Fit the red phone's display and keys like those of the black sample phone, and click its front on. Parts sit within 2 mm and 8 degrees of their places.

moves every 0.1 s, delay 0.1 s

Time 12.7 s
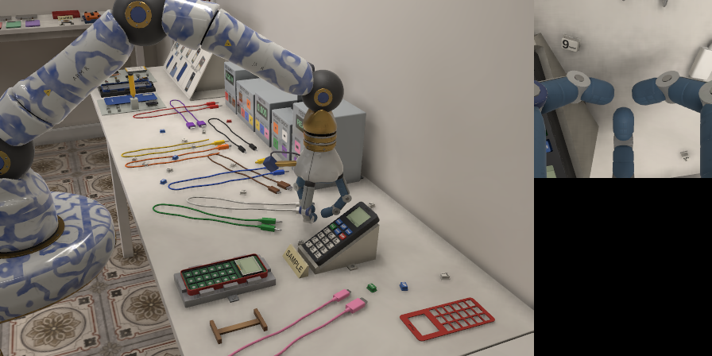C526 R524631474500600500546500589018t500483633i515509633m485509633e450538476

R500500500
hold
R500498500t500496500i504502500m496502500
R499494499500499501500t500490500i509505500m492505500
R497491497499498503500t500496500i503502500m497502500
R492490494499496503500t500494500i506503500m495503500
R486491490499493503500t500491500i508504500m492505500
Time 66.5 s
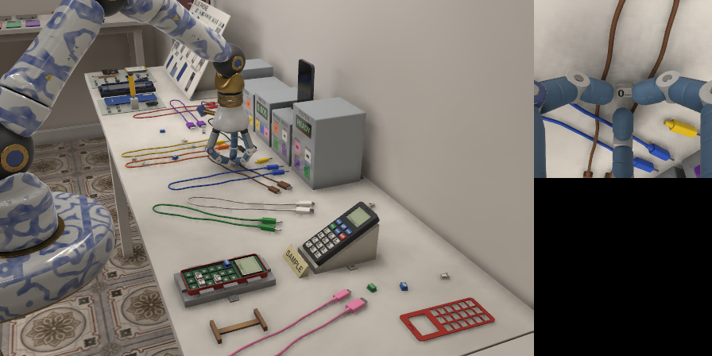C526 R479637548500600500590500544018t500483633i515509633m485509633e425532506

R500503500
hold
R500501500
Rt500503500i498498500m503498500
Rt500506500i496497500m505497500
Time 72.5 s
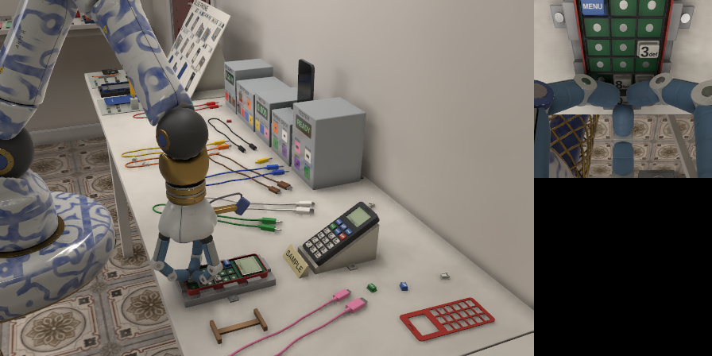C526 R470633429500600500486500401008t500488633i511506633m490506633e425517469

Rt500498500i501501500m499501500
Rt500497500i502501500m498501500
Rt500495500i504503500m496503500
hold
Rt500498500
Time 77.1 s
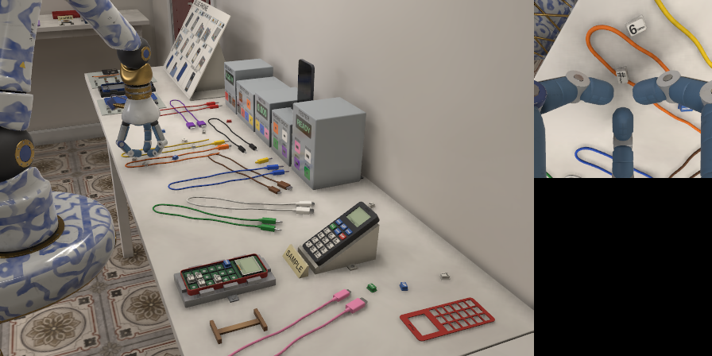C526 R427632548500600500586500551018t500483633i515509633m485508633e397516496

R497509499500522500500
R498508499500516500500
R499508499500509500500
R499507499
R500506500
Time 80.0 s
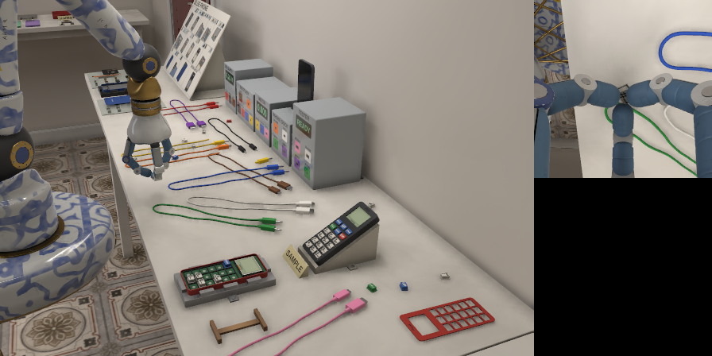C526 R440628507499600501600501491008t500488633i510506633m489506633e395508471

R522499440498512500500
R522500440498512500500
R522500440498512500500
R522500439499512500500
R522501439499512500500
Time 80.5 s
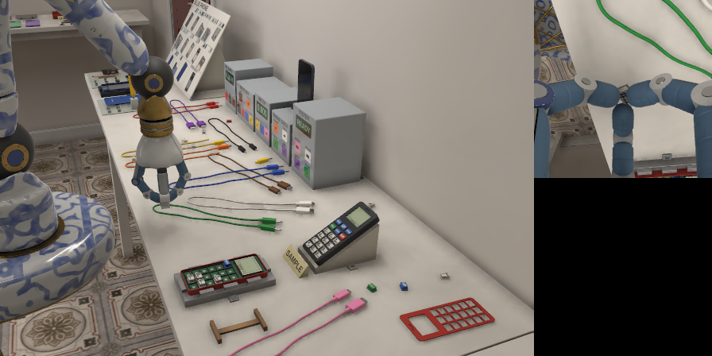C526 R451627477500600501595501470008t500488632i510506633m489506633e395507463

R522501439498511499500
R522501440498511499500e527506512
R522501440498512500500
R522502442498512500500
R520503444499511500500
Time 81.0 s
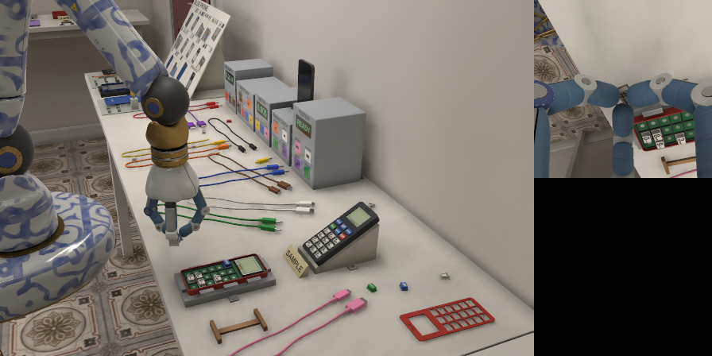C526 R462628446500600501587501451008t500488632i510506633m489506633e407510467

R516503455499508500500
R512504467499506500500
R508505480499504499500
R504506488499502499500
R502505494
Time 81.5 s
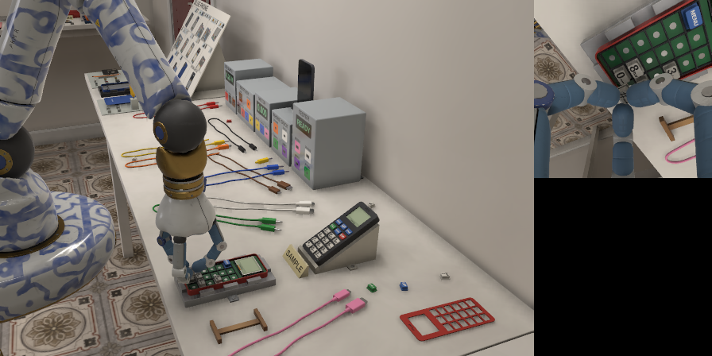C526 R470630426500600501579501439008t500488632i510506633m489506633e423515466

R501504498
hold
R500501500
hold
R500501500500501500500
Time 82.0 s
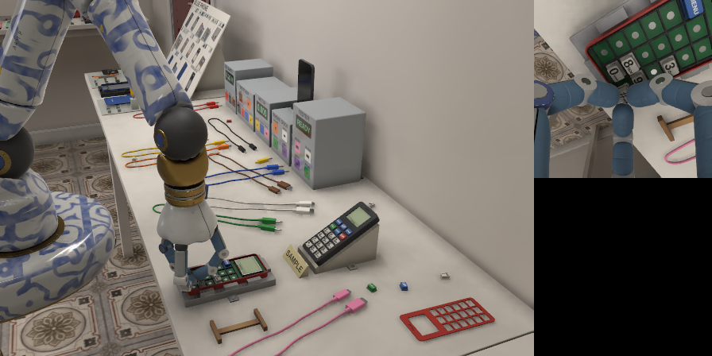C526 R470631424500600500579500439008t500488632i510506633m489506633e425516466

hold
hold
R500501500
R500503500
R500504500
hold
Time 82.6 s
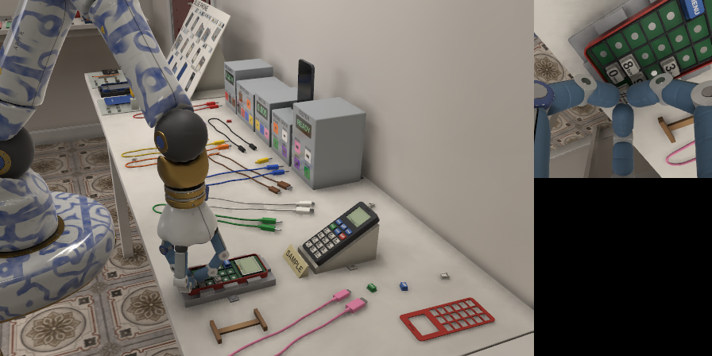C526 R470632424500600500579500438008t500488632i510506633m489506633e425517466

R500501500
R500501500
hold
hold
hold
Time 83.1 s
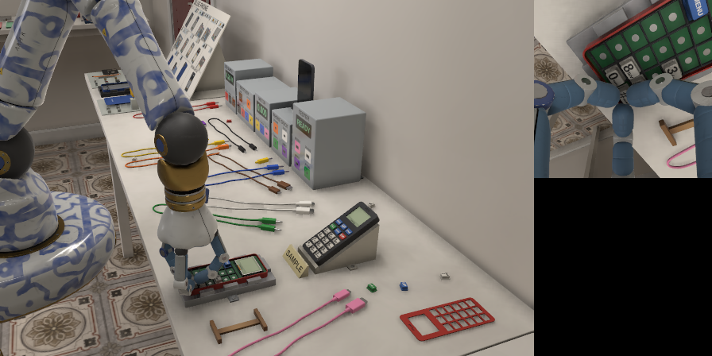C526 R470633424500600500579500438008t500488633i510506633m489506633e426517466

Rt500506496i491495494m509495494
Rt500501499i498499499m502499499
Rt500499500i501500500m499500500
Rt500498500i501501500m499501500
Rt500497500i502501500m498501500
Rt500496500i504503500m496502500
Ri504502500
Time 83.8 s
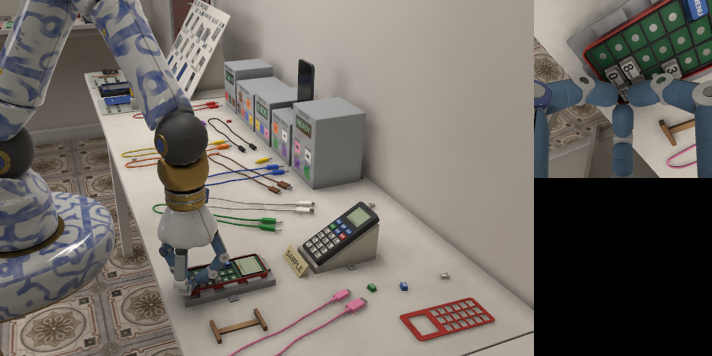C526 R470633424500600500579500438010t500487633i511506633m489506633e426517466

Rt500498500
Rm499501500
hold
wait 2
R499495503500499500500
R498490509500497500500
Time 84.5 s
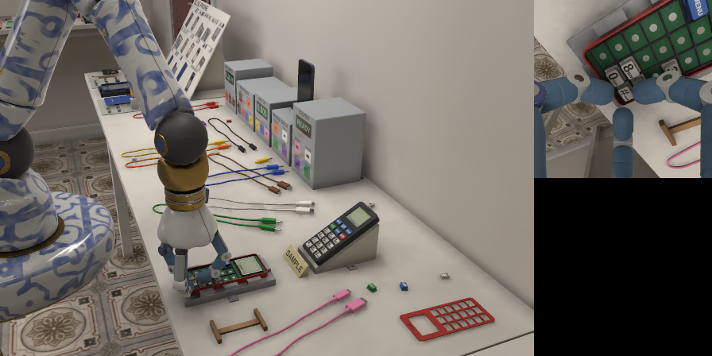C526 R470633424500600500579500438018t500483633i515509633m485508633e426517466

R496489522500494500500
R494492535500491500500
R491494548500488500500
R489495556500486500500
R488496561500484500500
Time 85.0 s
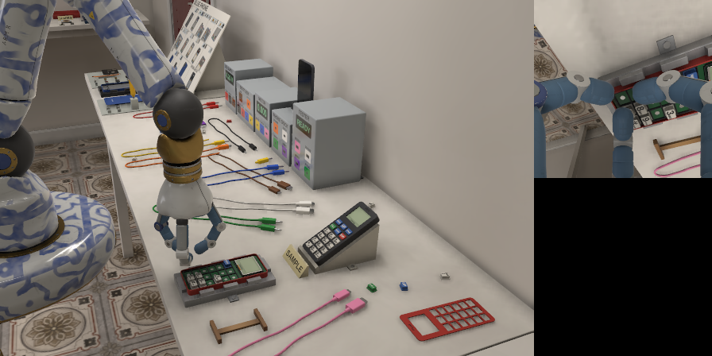C526 R467629441501600500587499451018t500483633i515509633m485508633e415512468

R488497561501484501500
R488498562501484501500
R488498562501484501500
R487498562501484500500
R488499561501484500500
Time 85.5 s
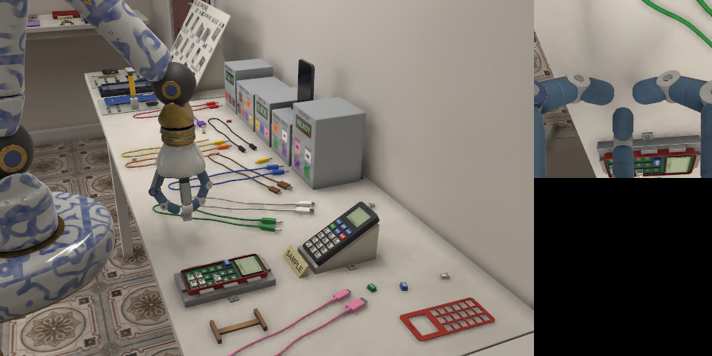C526 R461627473500600499598500478018t500483633i515509633m485508633e403509470

R488500562501484500500
R488500562501484501500
R488500562501484501500
R488501562501484501500e500505525
R488501562501484500500e499507528
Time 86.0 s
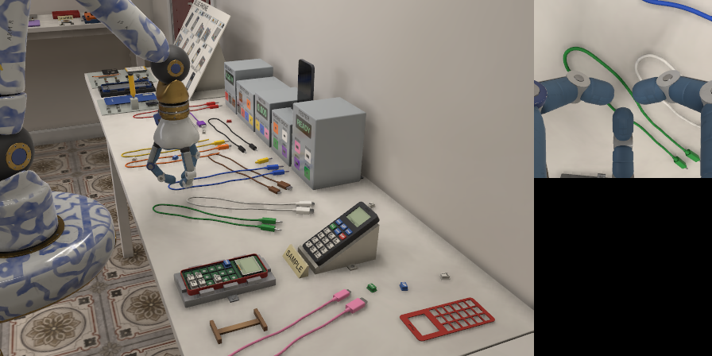C526 R454627504500600499600500507018t500483633i515509633m485508633e401510477

R487501562501484500500
R488501562501485501500
R489502562501485501500
R489503561502484500500
R488503558502485500500
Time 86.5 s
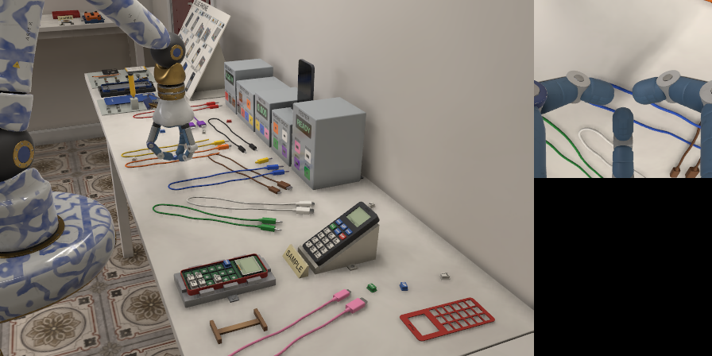C526 R448628536500600499594500534018t500483633i515509633m485509633e401514492

R490503549501487500500
R493504539501490501500
R496504526501493501500
R498504516501496500500
R499503509
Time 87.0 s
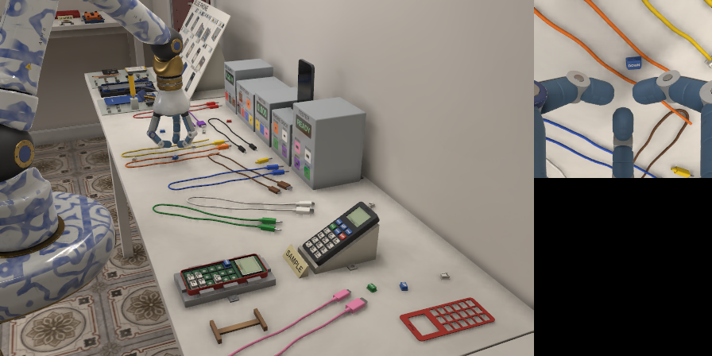C526 R443630556500600499586500551018t500483633i515509633m485509633e402521504

R499503505500499500500
R500502501
R500502500
hold
hold
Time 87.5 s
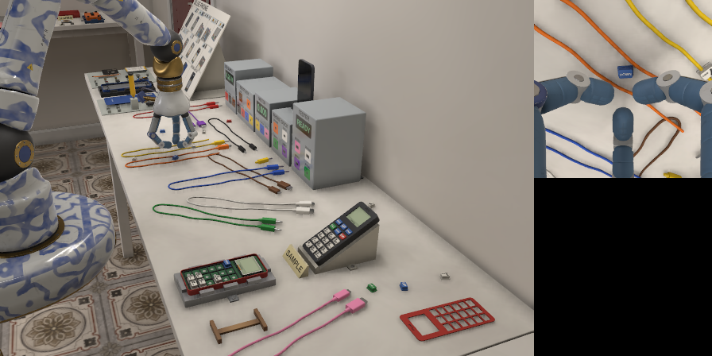C526 R443631558500600500585500552018t500483633i515509633m485509633e402522506

hold
R498509502500496500500
R496517503500493500500
R497519502500494500500
R498514501501496500500
R499509500
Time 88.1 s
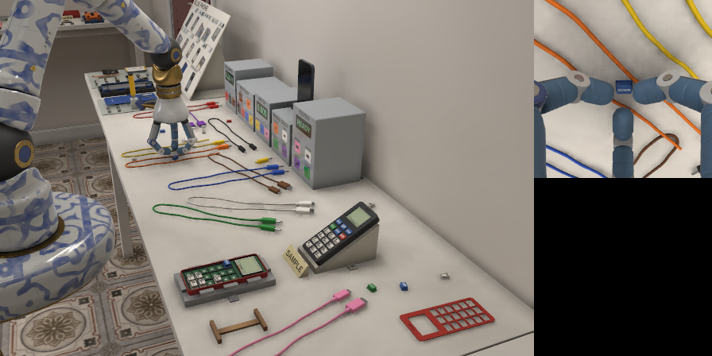C526 R442636559500600499581500558018t500483633i515509633m485509633e404524509

R500505500500500500500
hold
hold
hold
Rt500505500i495497500m504497500
hold
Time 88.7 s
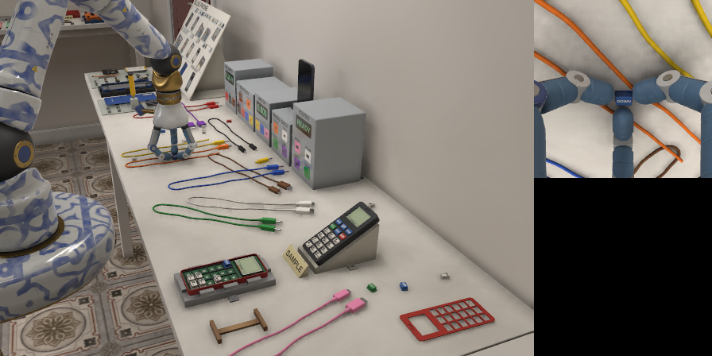C526 R442639560500600500581500559018t500483633i515509633m485508633e404525510

Rt500505500m505497500
Rt500502498i496498497m504498497
Rt500503498i495497496m506497496
Rm505498496
Rt500504498m505497497
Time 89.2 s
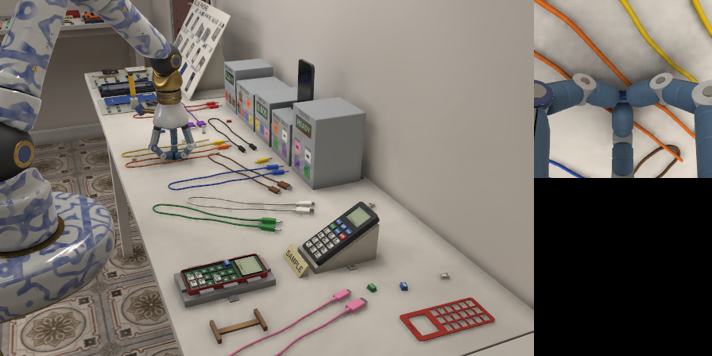C526 R442639560500600500581500559009t500488632i511506632m489506632e404525510

Ri494497496m506497496
Rt500505497i493496496
Ri492496495m507496495
hold
R500498499t500506496i491495494m509495494
R501493497500502500500t500507495i490495493m509495493
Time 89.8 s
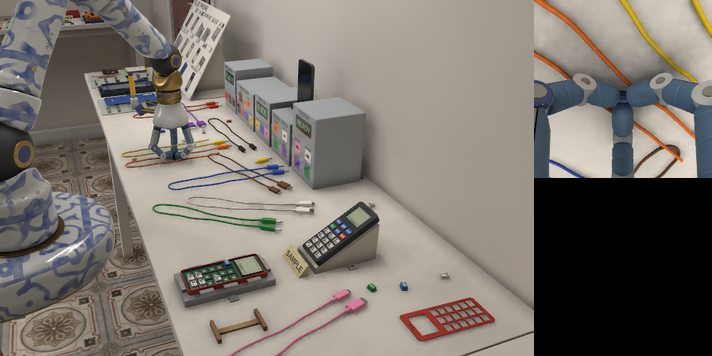C526 R442639560500600500581500559008t500488632i511506633m489506632e404525510

R503489490500505500500i490494492m510494493
R506488481500510500500t500508494i489494491m511494492
R510487469500517500500
R514486457500524500500
R517486447500528500500
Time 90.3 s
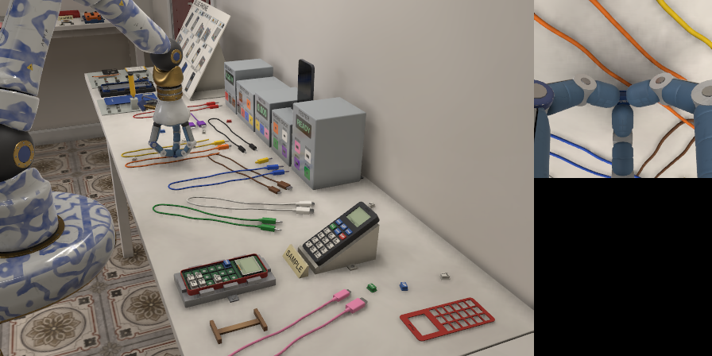C526 R444634552500600500588500547008t500488632i511506633m489506632e403521504

R518488442500531500500t500509493i487493490m512493490e495485473
R519490440499532500500t500510493i486492489m514492489
R520492438499533500500t500511492i485492488m514492488
R520494438499533500500i485491487m515491487
R520496437499534500500m515491488
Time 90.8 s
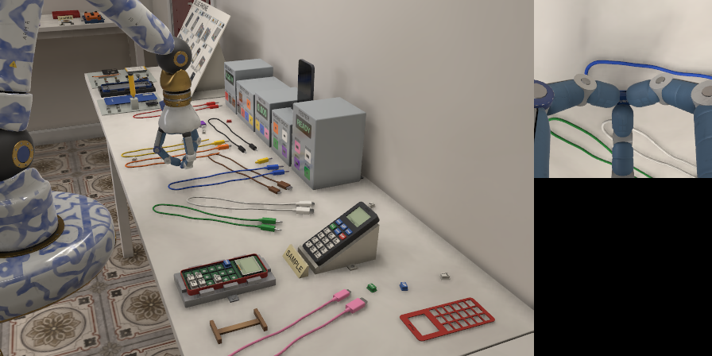C526 R454628522500600501600500494008t500488632i511506633m489506632e402513489

R520498437499533500500i485492488
R521499437499533500500
R521499437499533500500
R520500438499533500500m514492488
R520500437498533499500
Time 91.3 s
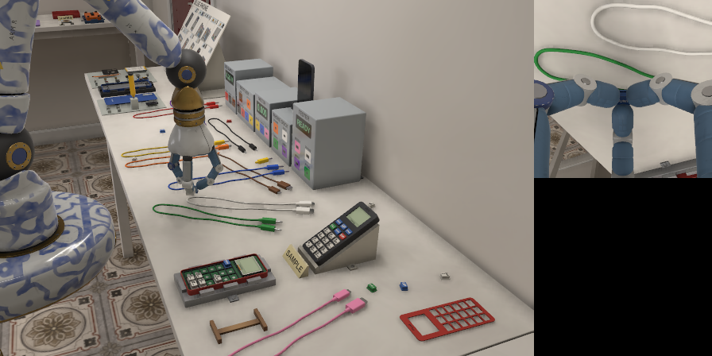C526 R464627490500600501578501438008t500488632i511506633m489506633e404511479

R521501437498533499500
R521501437499533500500e524509504
R520501437499533500500i486492489m513492489e529512505
R519501440499531500500
R518501444499529499500t500510492
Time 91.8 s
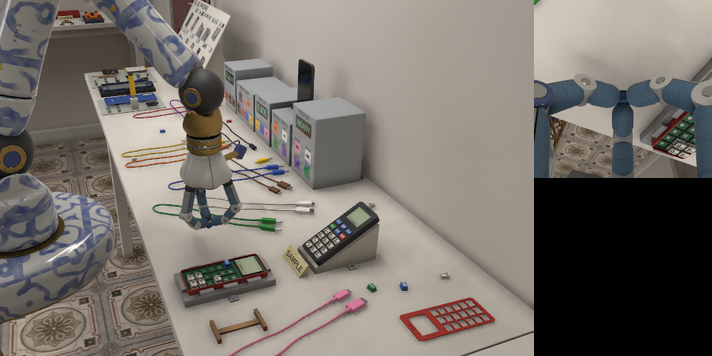C526 R475628458500600501530501405008t500488632i511506633m489506633e415514479

R515502453499524499500
R511503464499519500500
R507505475499513500500
R505506485499508500500
R503505493499504499500
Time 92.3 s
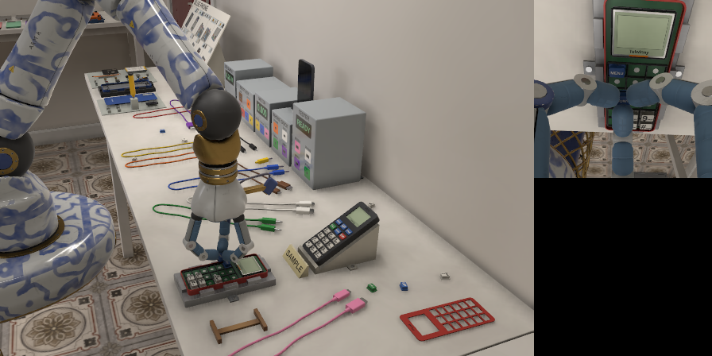C526 R482629436499600501490500401008t500488632i511506633m489506633e429521477

R501504497
R500503499
R500502500500500500500
hold
R500500500
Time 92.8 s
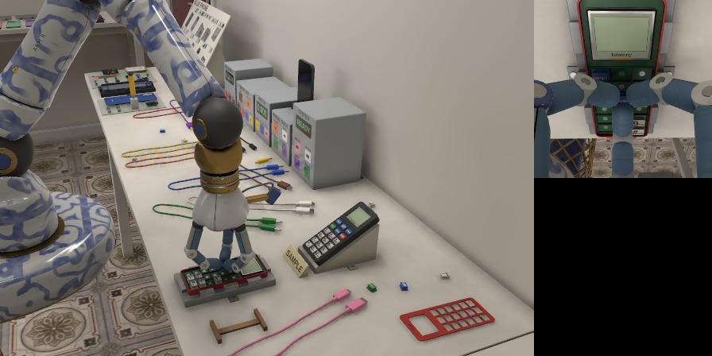C526 R482631433500600500486500401008t500488632i511506633m489506633e432522477

hold
R500500500
hold
R500501500
R500503500
R500505501
R500504501
R500502500
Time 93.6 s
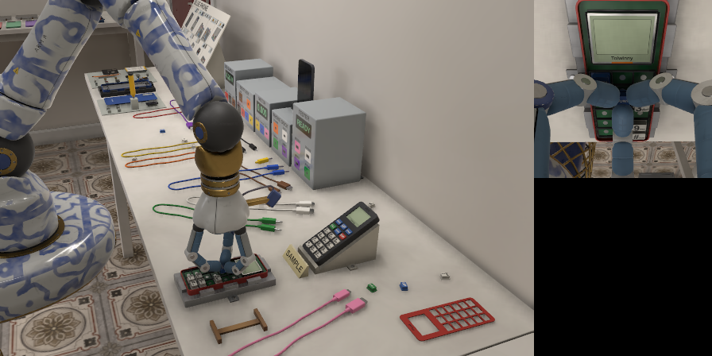C526 R483633434500600500486500401008t500488632i511506633m489506633e432523477

hold
R500501500
hold
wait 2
Rt500506496i493496495m507495495
Rt500499500i499500500m501500500
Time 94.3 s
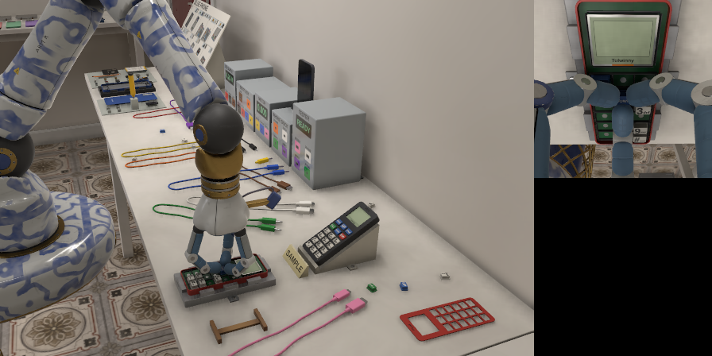C526 R483633434500600500486500401008t500488632i511506633m489506633e433523477

Ri501500500m499500500
Rt500498500i502501500m498501500
Rt500497500i503502500m497502500
Rt500496500i504502500m496502500
Ri503502500m497502500
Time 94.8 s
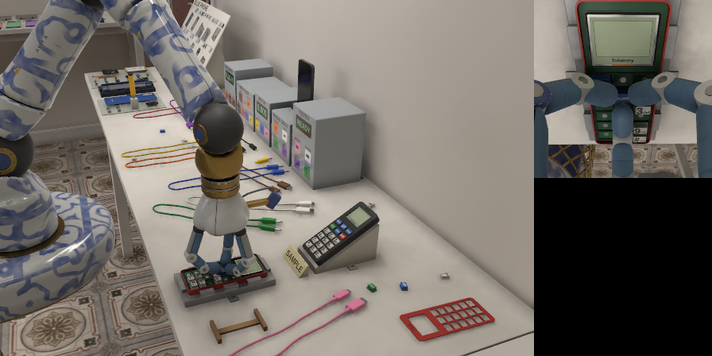C526 R483633434500600500486500401013t500486632i513507633m487507633e433523477

hold
hold
hold
R498494503500498500500
R496490508500495500500
R490490518500490500500
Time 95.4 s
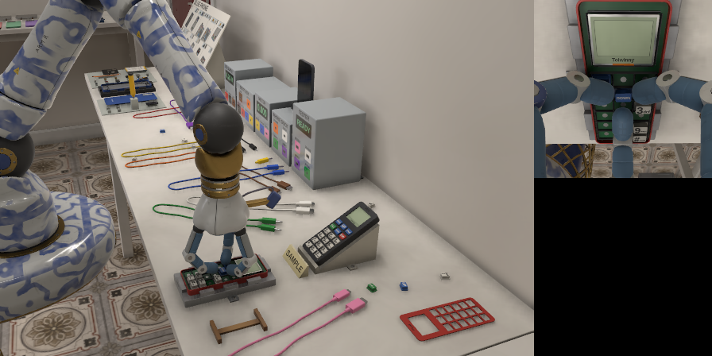C526 R482633434500600500487500401018t500483632i515508633m485508633e432522477

R485493528500484500500
R479494541500477500500
R475494550500471501500
R472495555500468501500
R471496556501467501500
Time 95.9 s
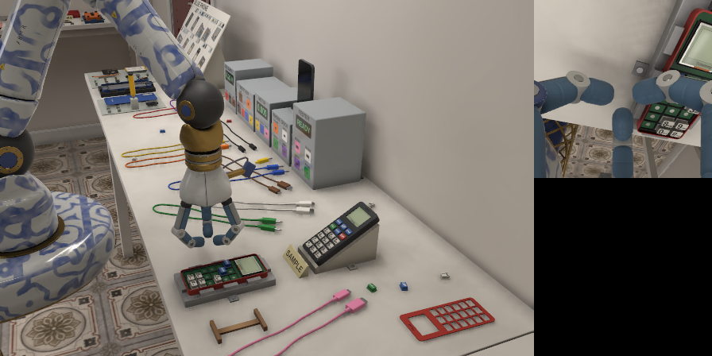C526 R473629451500600499520499402018t500483632i515508633m485508633e416514478

R470497558501467501500
R470498558501467501500
R471499558501467501500
R470499558501467501500
R470499558500467501500
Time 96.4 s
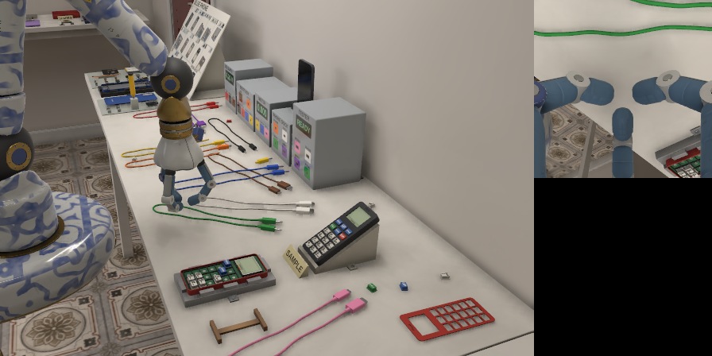C526 R458627480501600500572499431018t500483632i515508633m485508633e400509472

R470500558500467501500
R470500558501467501500
R469500558501467501500
R469500558501467501500
R470501558501467501500
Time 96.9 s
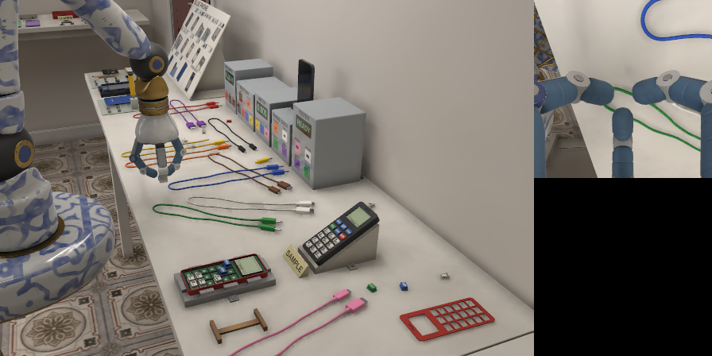C526 R442627510501600499599499484018t500483632i515508633m485508633e395509475

R470502559501467501500e494506529
R470502558501468501500
R471502556501469501500
R473503552501470501500
R478503544501475501500
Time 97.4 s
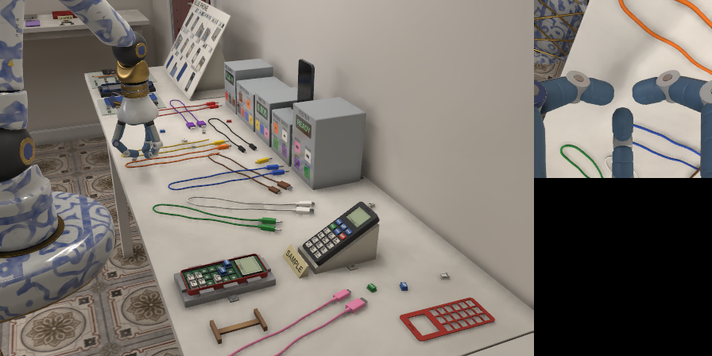C526 R427628539501600499591500541018t500483632i515508633m485508633e392512489

R483503534501481501500
R489504523501488501500
R493504515501492501500
R496504508
R499503504500498500500
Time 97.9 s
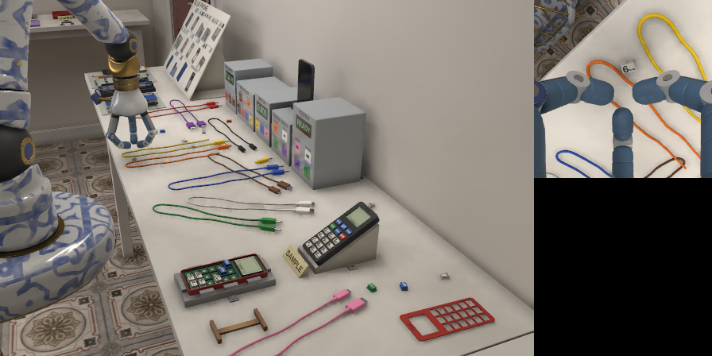C526 R419629555500600500575500567018t500483632i515508633m485508633e392516498

R500503501
hold
R500501500
hold
hold
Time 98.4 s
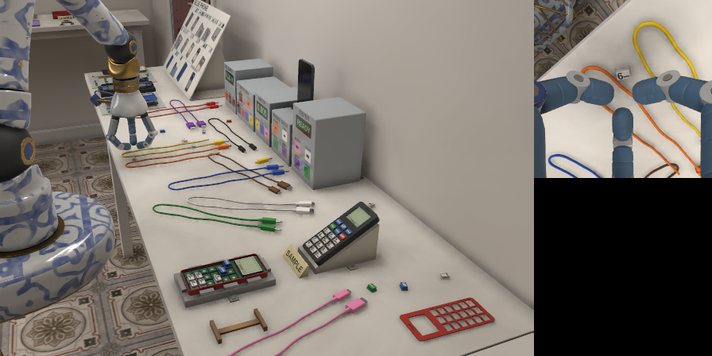C526 R418631556500600500573500569018t500483632i515508633m485508633e392517500

hold
R498505500500493500500
R497511500500486500500
R497514499500484500500
R497513499500486500500
R498511500500491500500
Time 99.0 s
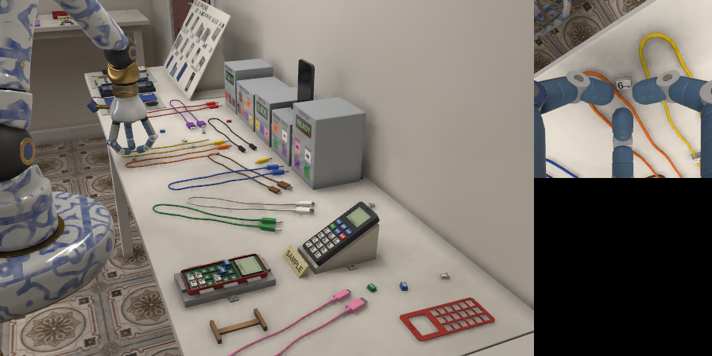C526 R417634556500600500563500577018t500483632i515508633m485508633e393518502

R500509500
R500506500
R500503500
R500502500
hold
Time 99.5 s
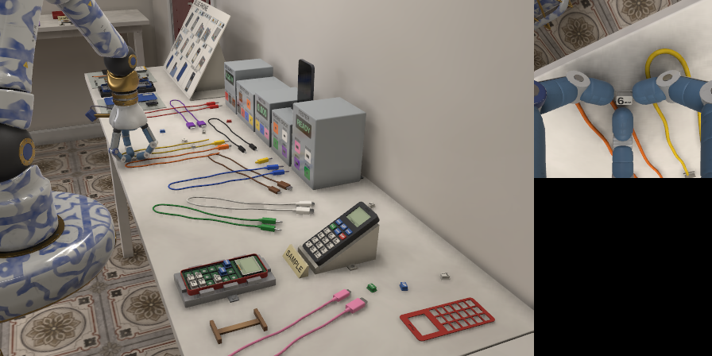C526 R416639556500600500555500584018t500483632i515508633m485508633e394519504

hold
Rt500503500i497499500m503499500
Rt500505500i495498500m505498500
hold
Rt500504501i496497500m504497500
Rt500504498i494496496m506496496
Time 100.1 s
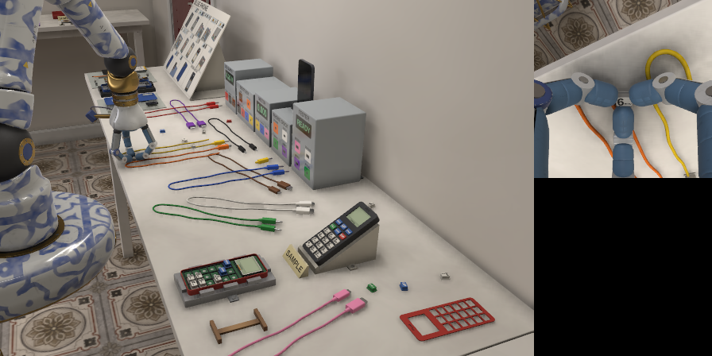C526 R417639556500600500555500584011t500487632i511507633m489507633e394519504

Rt500502498i496497496m504497496
hold
Rt500503497i495498496m505498496
hold
Rt500504497i494497496m506497496
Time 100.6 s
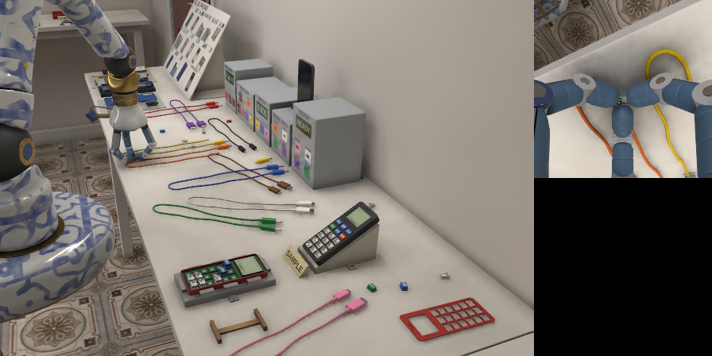C526 R417639556500600500555500584009t500488632i511506632m489506632e394519504

Rt500505497i493497496m507497496
R500499500i493497495m507496495
R501495498500501500500t500506496i492496495m508496495
R502491495500503500500i491496494m509495494
R506488487500508500500
R510488477500513500500t500507495i490495493m510495493
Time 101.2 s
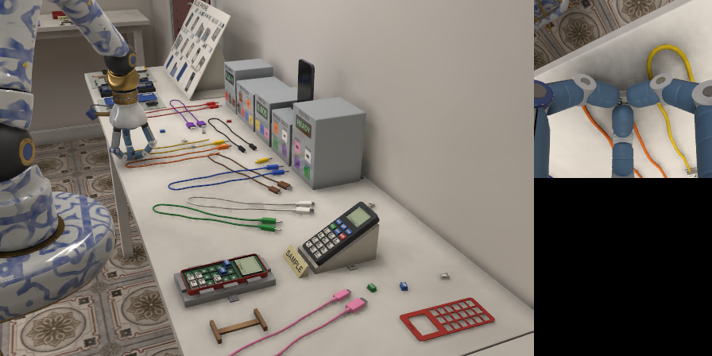C526 R417637556500600500556500583009t500488632i511506632m489506632e394518502

R516487466500520500500t500508494i489494492m511494492
R521487456500527500500
R525487448500532500500t500509494i488494491m512493491
R527489444500534500500
R527491443499535500500t500510493i487493490m513493490
